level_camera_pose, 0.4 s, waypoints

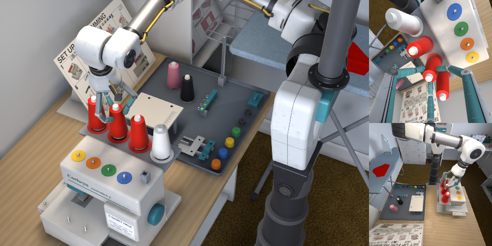R -195 1134 1123, 7 98 20, -100 7 1, 34, tips 0 -23 199, 21 12 199, -21 12 199. Base. Camera 2243, 0 72 69, 100 0 0
R451783531507598520400507501034t500500500i500500500m500500500 B500500500

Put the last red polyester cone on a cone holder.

R451784531507598520400507501020t500503500i496498499m504497499
